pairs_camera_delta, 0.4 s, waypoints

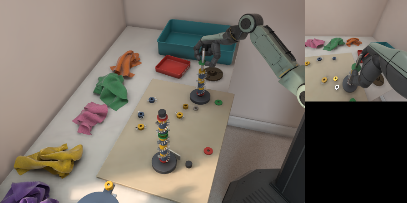R 214 -164 1263, -29 83 48, -57 -55 61, 16, tips 23 31 129, 23 79 131, 8 54 76, -13 51 67. Camera 960, -5 -73 -68

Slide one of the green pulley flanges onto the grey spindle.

position x=+2 y=+26 z=+24 rotation rx=+0.2 ry=+0.0 rz=+0.2 grip=-15 thumb thumb_x=+0 thumb_y=+5 thumb_z=-2 index index_x=+2 index_y=-8 index_z=-4 middle middle_x=+0 middle_y=+0 middle_z=+0 ring ring_x=+0 ring_y=+0 ring_z=+0
